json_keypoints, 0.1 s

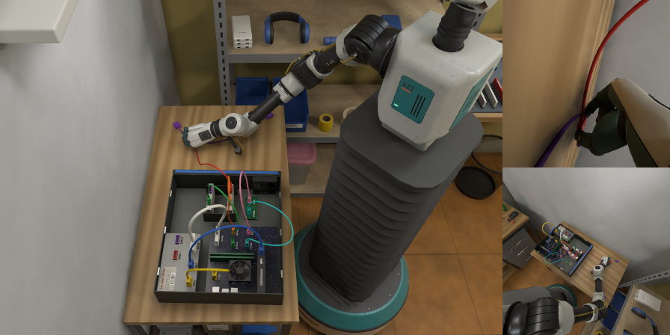R 299 -652 10, -5 -83 -55, 100 -7 0, 10, tips 13 28 124, 15 63 125, 6 44 68, -10 41 61, -22 40 55. Base. Camera 857 248 1215, -42 -42 -81, -71 70 0
{"arm": {"points": [305.8, -551.7, 76.1, 284.5, -650.9, 10.3, 314.5, -652.8, 10.4], "thumb": [12.9, 28.5, 124.2], "index": [15.2, 63.0, 125.1], "middle": [6.1, 44.0, 68.5], "ring": [-10.2, 40.9, 61.0], "little": [-21.5, 40.0, 55.1]}, "base": [0.0, 0.0, 0.000]}

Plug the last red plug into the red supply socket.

{"arm": {"points": [305.1, -551.9, 73.1, 288.5, -650.9, 6.6, 308.5, -652.2, 6.5], "thumb": [16.8, 54.8, 115.4], "index": [19.1, 40.3, 116.4], "middle": [6.1, 44.0, 65.6], "ring": [-9.7, 42.0, 58.8], "little": [-21.4, 40.7, 53.3]}}
